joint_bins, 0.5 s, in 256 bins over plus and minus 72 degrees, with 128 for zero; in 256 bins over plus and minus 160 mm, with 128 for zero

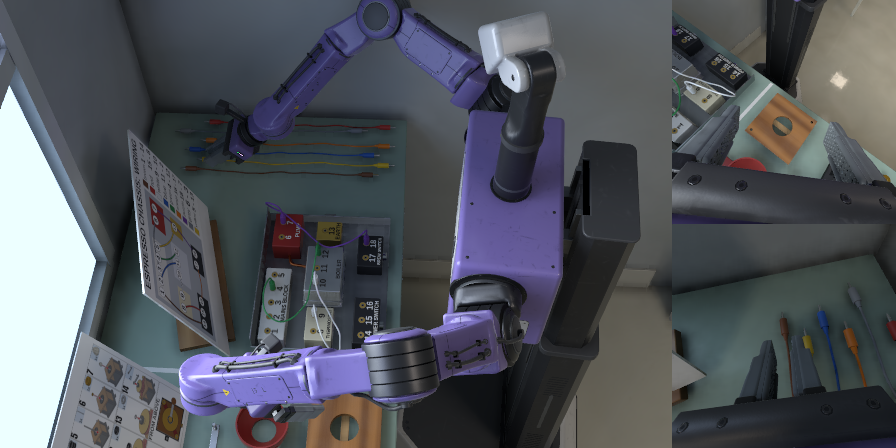R joints 112 33 26 87 19 21 109, 691 -286 57, 75 6 -66, 8 -100 0, 19. L joints 156 34 -3 101 27 -115 69, 361 323 249, -59 -39 -71, -55 83 0, 94. Torso joints 702. Base. Camera 164 906 1624, 11 -55 -83, -99 -15 -3

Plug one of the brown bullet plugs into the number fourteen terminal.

98 131 157 106 93 132 137 53 128 128 128 128 128 128 128 255 128 128 128 128
